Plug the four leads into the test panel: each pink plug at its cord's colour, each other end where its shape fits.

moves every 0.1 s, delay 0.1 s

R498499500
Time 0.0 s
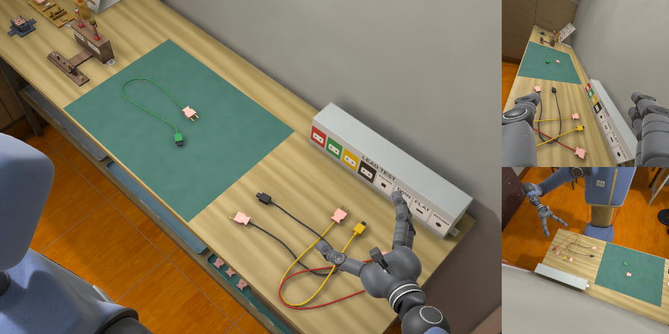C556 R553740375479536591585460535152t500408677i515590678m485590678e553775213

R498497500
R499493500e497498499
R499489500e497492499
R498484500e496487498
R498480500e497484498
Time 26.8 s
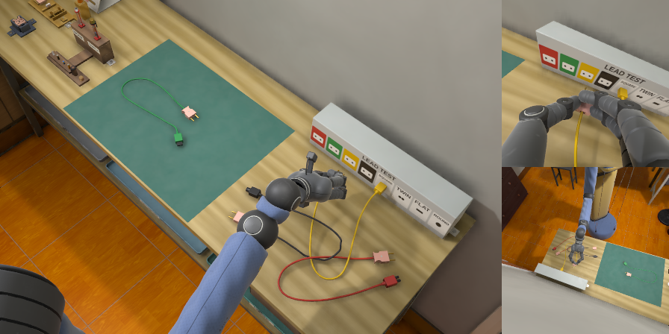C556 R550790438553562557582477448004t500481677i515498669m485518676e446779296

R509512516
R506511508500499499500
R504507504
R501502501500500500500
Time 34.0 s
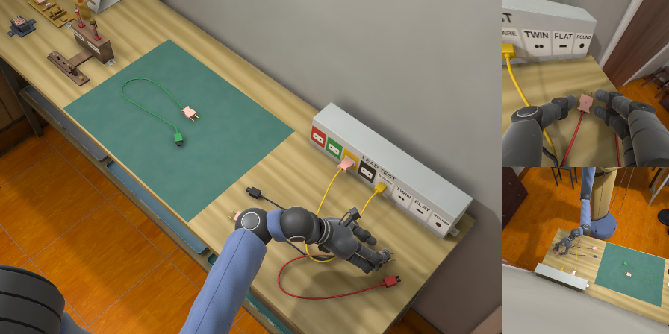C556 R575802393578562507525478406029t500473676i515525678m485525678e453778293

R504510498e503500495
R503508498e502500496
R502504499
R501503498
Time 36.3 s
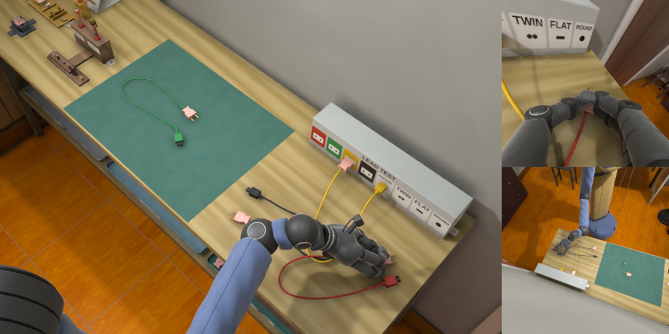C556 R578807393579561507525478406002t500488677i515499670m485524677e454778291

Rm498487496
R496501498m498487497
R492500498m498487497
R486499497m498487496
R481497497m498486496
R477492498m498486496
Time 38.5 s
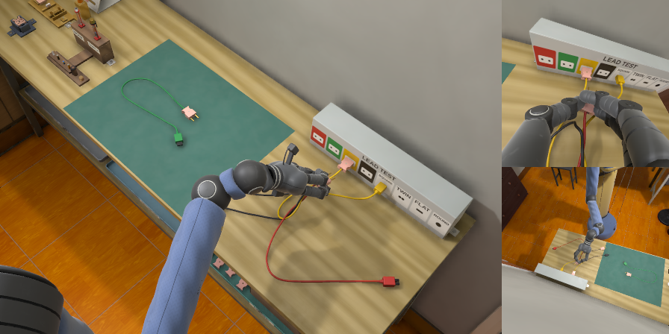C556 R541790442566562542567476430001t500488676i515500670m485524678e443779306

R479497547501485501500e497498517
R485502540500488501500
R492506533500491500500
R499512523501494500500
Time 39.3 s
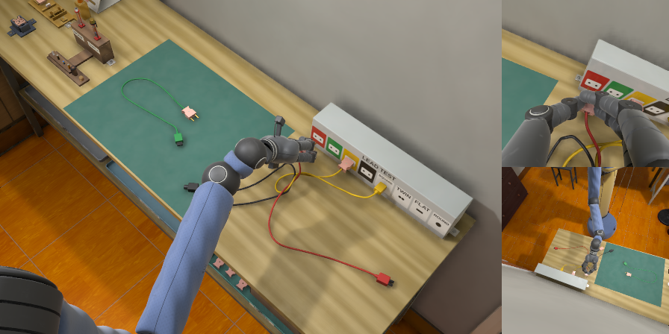C556 R535795470554562556582476448001t500488676i515500670m485524678e442777319

hold
hold
R501499501500500499500
R503499504499501499500
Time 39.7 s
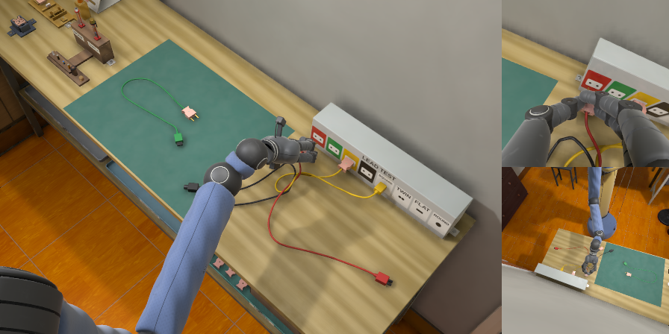C556 R535796471554562557582476448001t500488676i515500670m485524678e442777319

R504499505499501498500
R504499505499501498500
R503501504499501499500
R503499503
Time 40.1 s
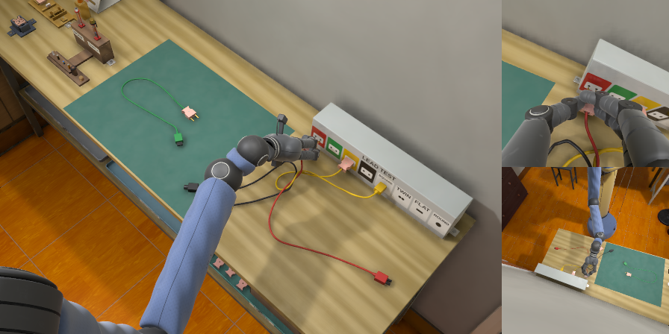C556 R537797473556562555581473448001t500488676i515500670m485524678e444776321

R502499502
R503499502
R503499502
hold
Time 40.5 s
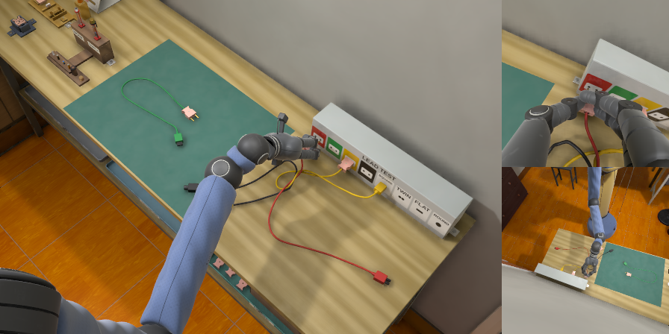C556 R537797473556562554581473447001t500488676i515500670m485524678e445776323

hold
R500498500e504499499
R498498497
R496498495
R494498494
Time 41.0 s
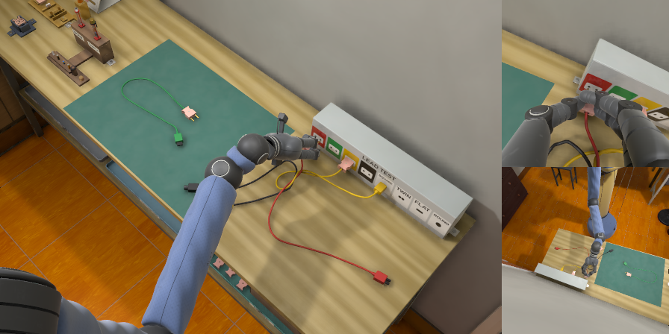C556 R537797473556562554580473447001t500488676i515500670m485524678e445776322

R495497495
hold
R498498499
hold
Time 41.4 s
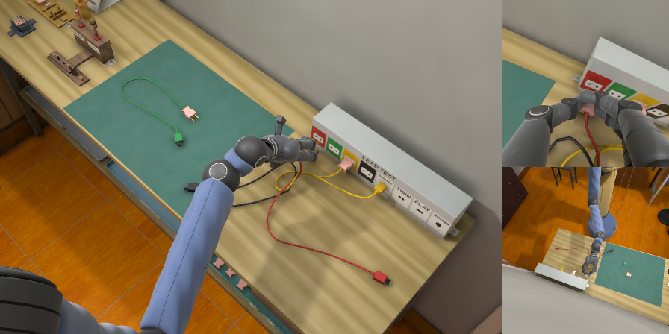C556 R536797472556562554581473447001t500488676i515500670m485524678e445776320

hold
hold
Ri500510506
Ri500518508
Ri500517507
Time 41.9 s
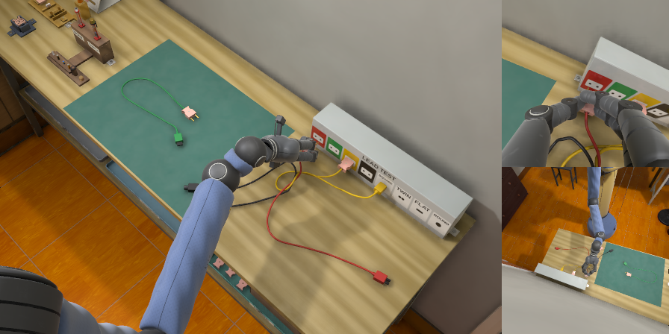C556 R536797472556562554581473447002t500489676i515501671m485524678e444776320

hold
hold
hold
hold
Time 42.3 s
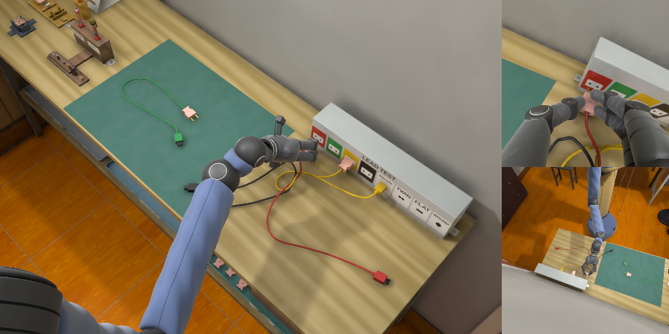C556 R536797472556562554581473447010t500489676i515518678m485525678e444776320

hold
hold
Ri500482492
hold
Ri500484493
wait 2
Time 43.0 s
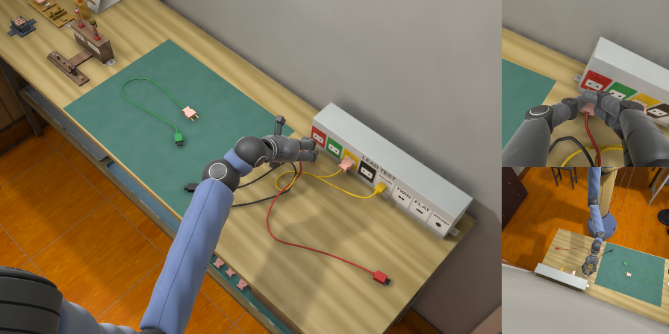C556 R536797472556562554581473447002t500489676i515502671m485525678e444776320

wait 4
R500496500
R501495501501501499500
R502495502
R502496502
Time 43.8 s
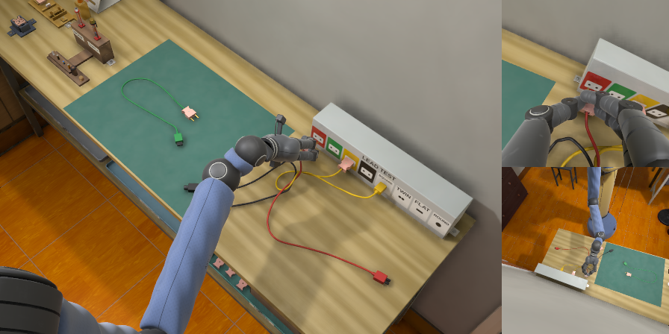C556 R536797472557562555580473447001t500489676i515501670m485524678e445776321

R502497503
R502499502
R501499502
R501498501
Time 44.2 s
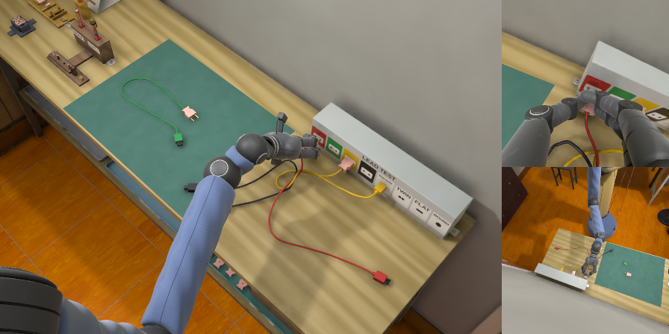C556 R537796473557561554580473446001t500489676i515501670m485524678e445776322

hold
hold
hold
R500498500
R501498502
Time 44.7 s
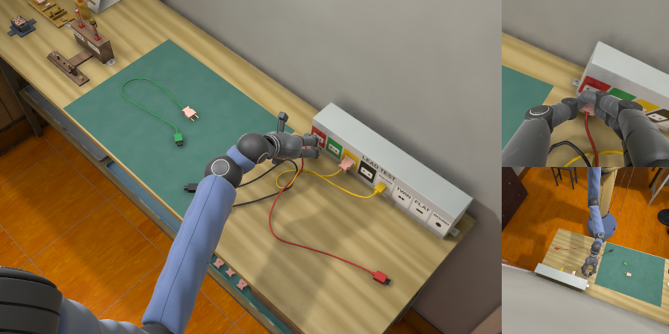C556 R538796474557561555580473446001t500489676i515501670m485524678e445776323

R503498504
R505499505
R506499506
R505498506
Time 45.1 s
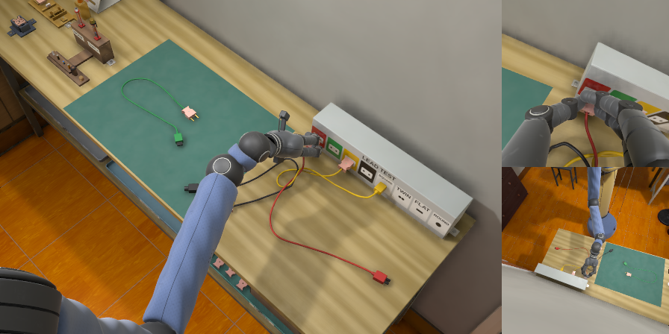C556 R539796475557561554580473446001t500489676i515501670m485524678e446775324

R506499507
R507500508
R506499507
R507499507
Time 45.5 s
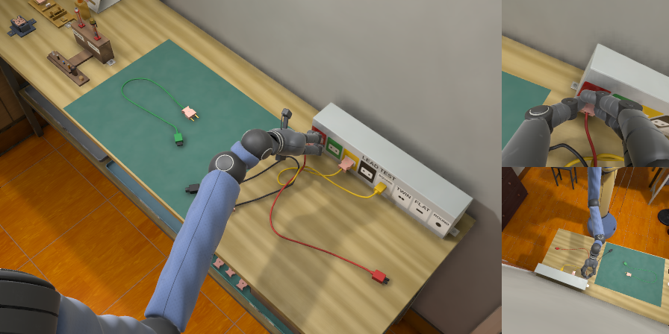C556 R540797476557562554580473446001t500489676i515501670m485525677e447774326

hold
hold
R504498504
R502498501
R499497499
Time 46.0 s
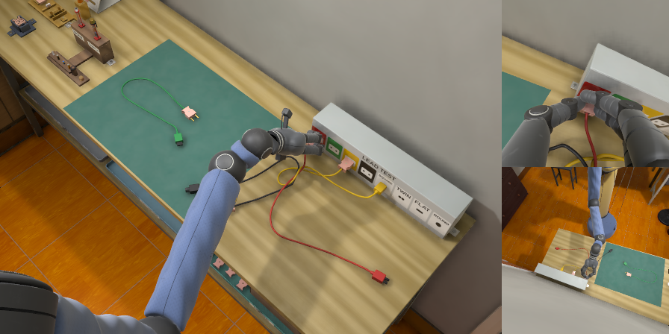C556 R540797477557562554580473446001t500489676i515501670m485524677e447774327

R497497496
hold
hold
hold
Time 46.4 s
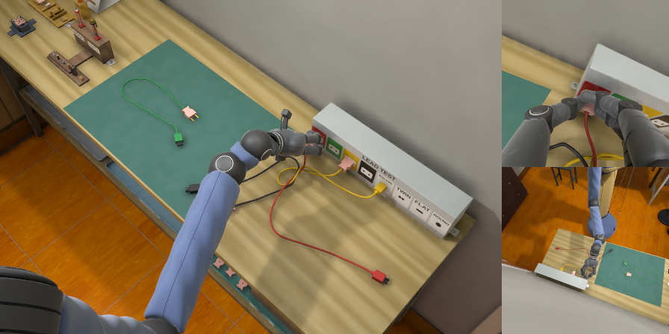C556 R540797476557561554580473446001t500489676i515501670m485525678e446775325

hold
Rt500492500m500509500
Rt500487499m500511499
Rm500511499
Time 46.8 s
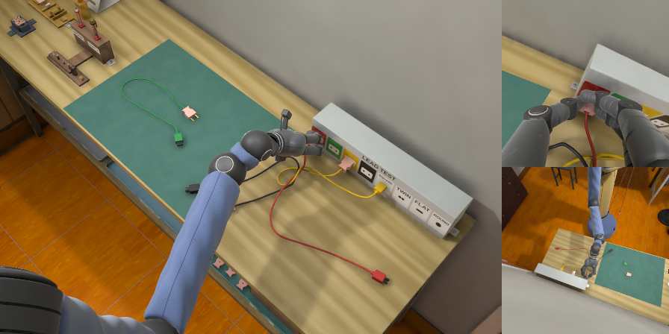C556 R540796476557561555580473446006t500485676i515500670m485528678e446775325

Rt500493500m500507500
R499498499t500502501m500501501
Rt500505501m500498501
Rm500497501
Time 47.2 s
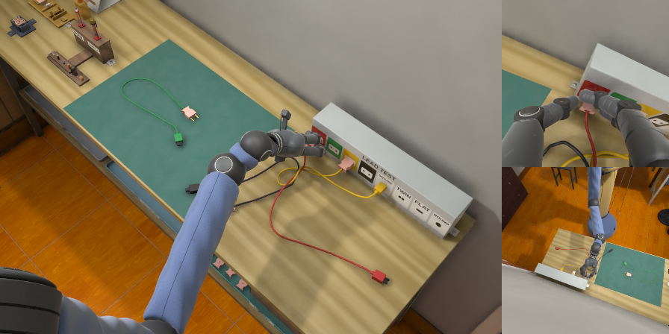C556 R540796476557561554580473446017t500478676i515498669m485536678e446775325

Rm500497500
hold
hold
R499496499t500492501i500527509m500492500
R498494498t500492500
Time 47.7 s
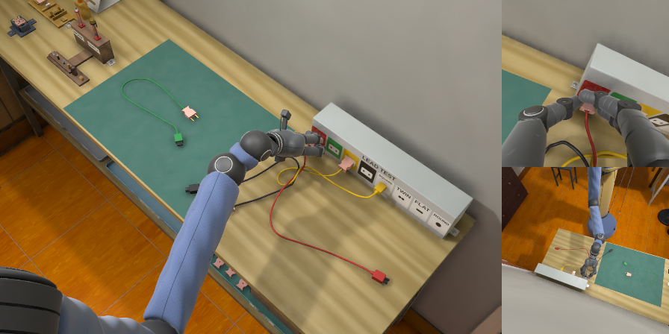C556 R540796476557561554580473446012t500481676i515499670m485532678e446775325

R495489495e504500499
R492486492
R486484485
R479485479
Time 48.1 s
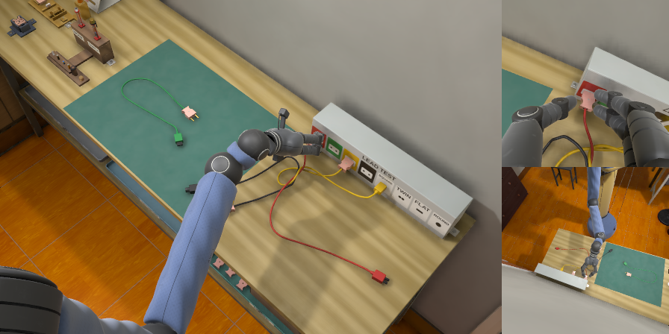C556 R538792473557561554580473446029t500474676i515525678m485526678e447775323

R472489472
R468493468e490507471
R468496467e490506470
R471498470e490505473
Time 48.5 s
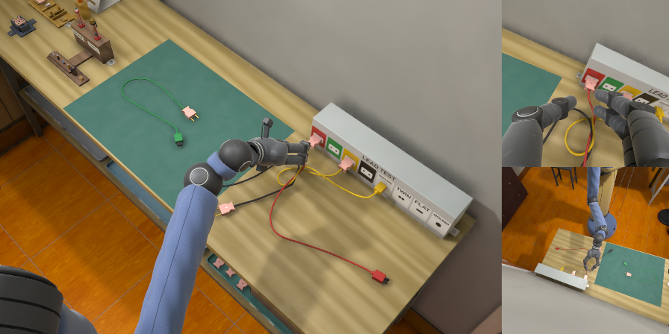C556 R526789462557561555580473446029t500474676i515525678m485525678e442778313

R478499478
R487499486
R493499493
hold
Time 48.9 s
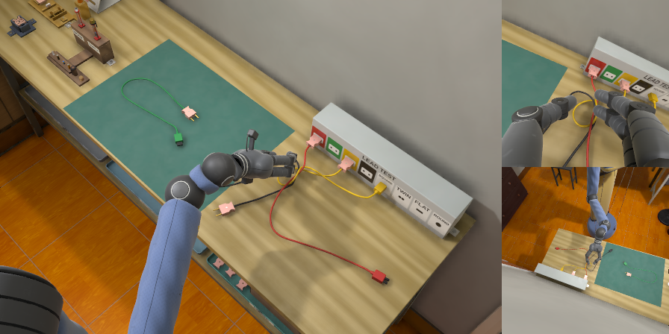C556 R518789454557561555580473446029t500474676i515525678m485525678e438780303

hold
hold
hold
B503501500
B509503500
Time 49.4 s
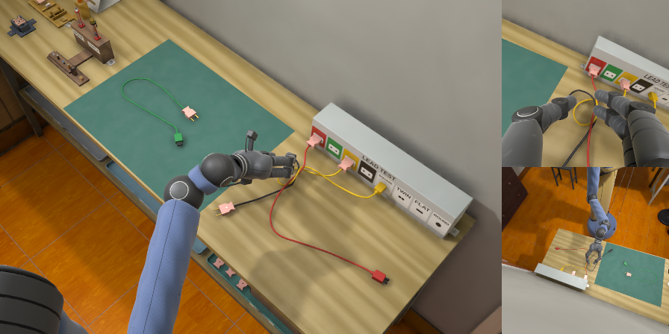C556 R518789454557561554580473446029t500474676i515525678m485525678e438780303

B517506501
B524509501
B530511501
B536512501
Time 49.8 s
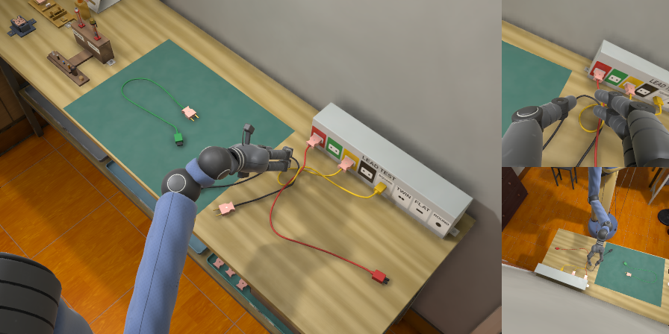C556 R516789458557561555580473447029t500474676i515525678m485525678e436780310

B542514501
B546516501
B550518501
B554519502
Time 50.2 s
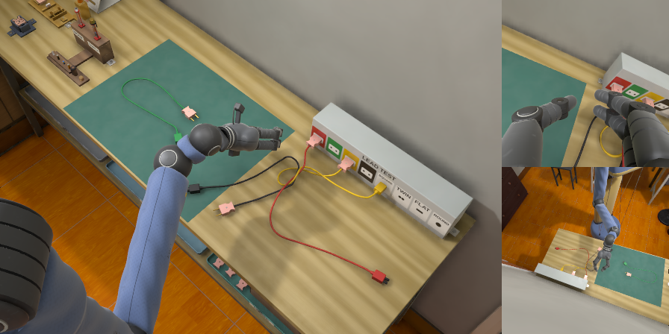C556 R509789478557561555580473447029t500474676i515525678m485525678e430780327

B557520502
B559521502
B560521502
B561521502
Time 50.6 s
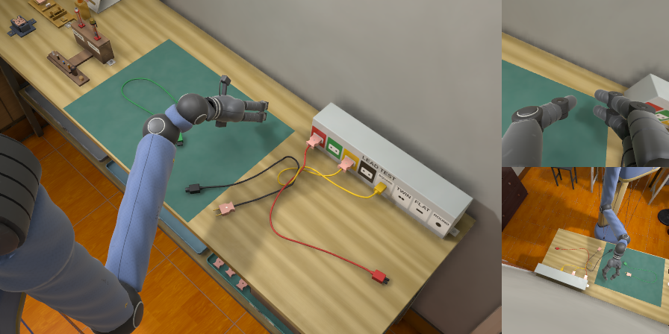C556 R501789499557561555580473447029t500474676i515525678m485525678e422780351

B560521501
B558521501
B555520502
B552518502
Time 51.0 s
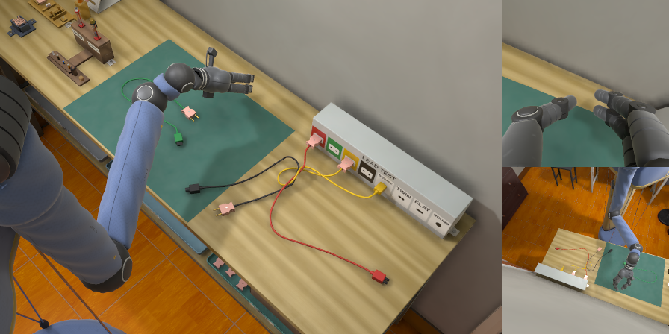C556 R491789528557561555581473447029t500474676i515525678m485525678e413780376

B548517501
B544515501
B539513501
B533511501
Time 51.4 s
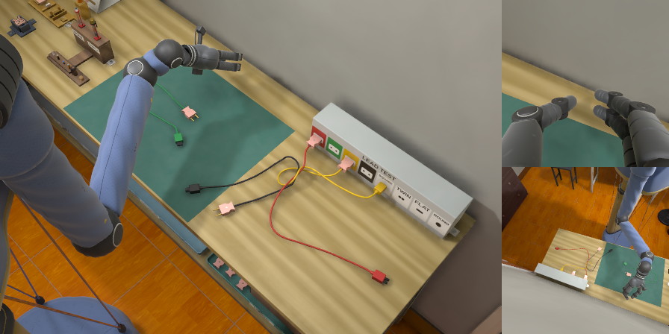C556 R483789549556561555581473448029t500474676i515525678m485525678e406780397

B526510501
B519507501
B512504500
B506502500
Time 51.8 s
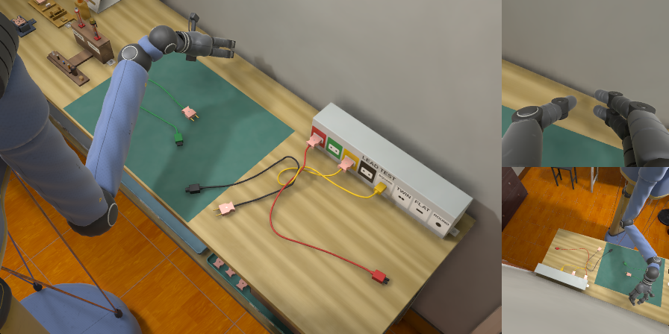C556 R479789561556561555581473448029t500474676i515525678m485525678e402780409

hold
hold
hold
hold
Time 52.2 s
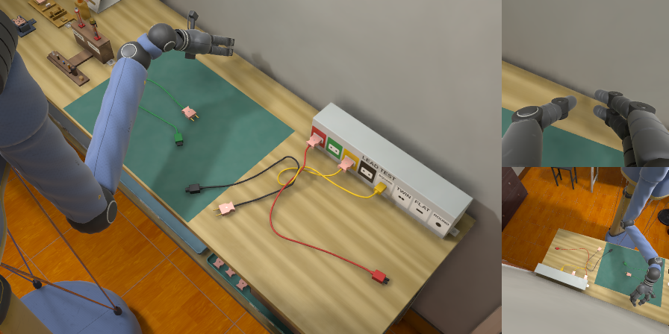C556 R478789563556561556581473448029t500474676i515525678m485525678e401780410

R502499494500501500500
R506498485500503499500
R513498473500506499500
R518498463501509499500
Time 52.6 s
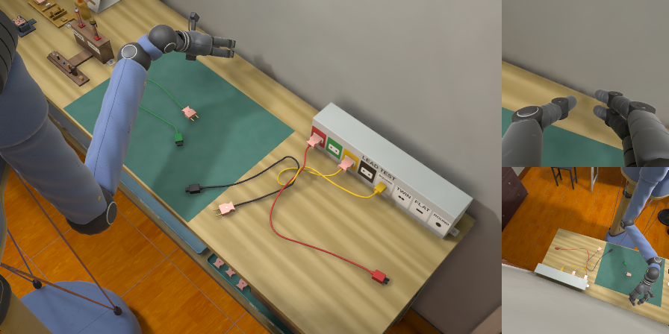C556 R479789560557561555580473446029t500474676i515525678m485525678e401780409

R523499455501511498500e502501480
R525498452500512498500e503501480
R526499450500512498500e501500482
R526499450500512498500e498500483
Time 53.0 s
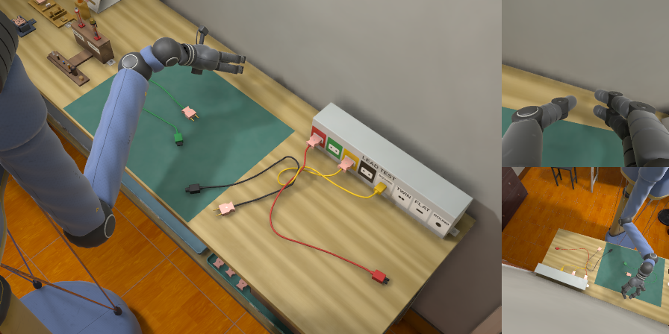C556 R488789542565560547571472436029t500473676i515525678m485525678e401780400

R526499449500512498500e498500483
R526498450500513498500e498499485
R526499450500513498500e498499486
R526499450500513498500e499499487
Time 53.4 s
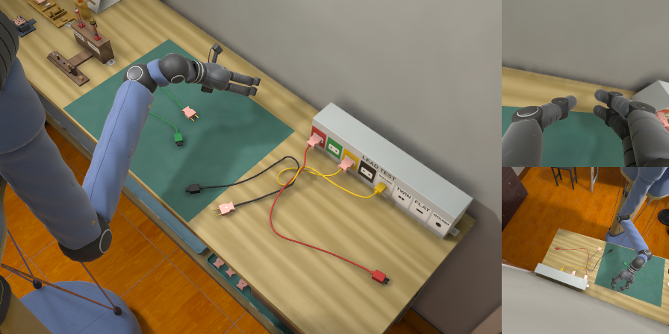C556 R499789521573558535559471424029t500473676i515525678m485525678e400780392

R526499449500512498500
R527498450500512498500
R527499450499513498500e501499490
R526499450499513498500e503499490
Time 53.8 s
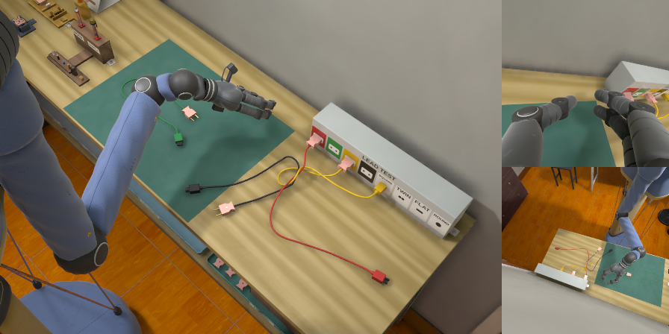C556 R510789500580556523545471416029t500473676i515525678m485525678e399780384

R526499450500513498500e503499490
R527498450500513498500e499500492
R527498450500512498500e484502502
R526498451500512498500e484502504
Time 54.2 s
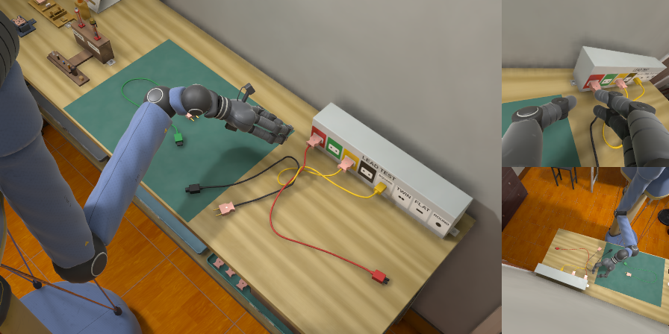C556 R522789478583554508529470409029t500473676i515525678m485525678e400779379

R524499451500512498500e495500500
R526498450500513498500e507499495
R527499450500513498500e498501504
R527499450500512498500e491502512
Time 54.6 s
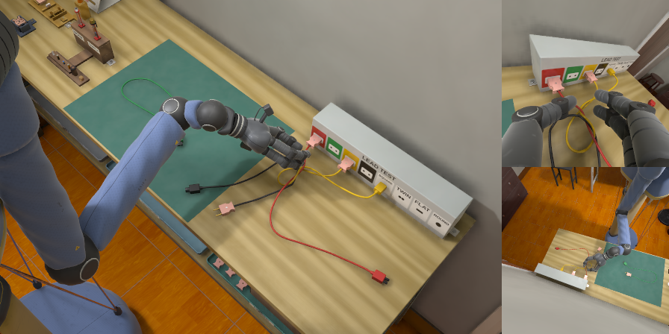C556 R533789457585553494512470405029t500473676i515525678m485525678e396779378

R526499451500512498500
R526499450500512498500
R527498450500512498500
R526499450500512498500e518498497
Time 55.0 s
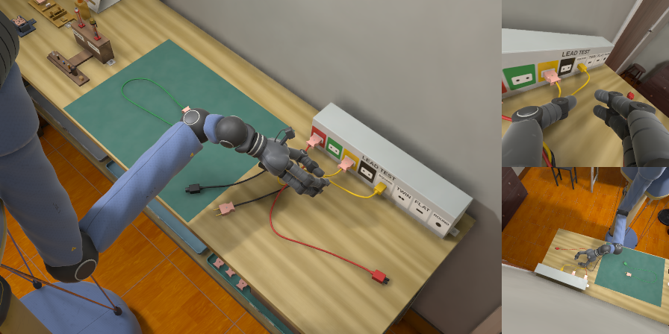C556 R543789438584551482497470405029t500473676i515525678m485525678e396780380

R526498451500512498500e512500508
R527498451500512498500e507502519
R526498451500512498500e512501515
R526499451500512498500e521498505
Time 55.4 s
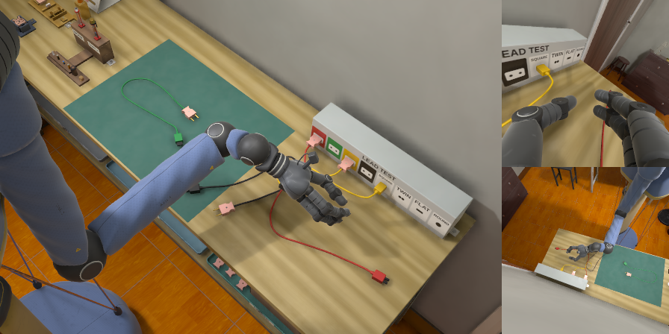C556 R555789414580549466478471407029t500473676i515525678m485525678e400780382

R526501452501512499500e525497499
R524504456501510499500e524497498
R520508463500508499500e519497496
R516511472500505499500
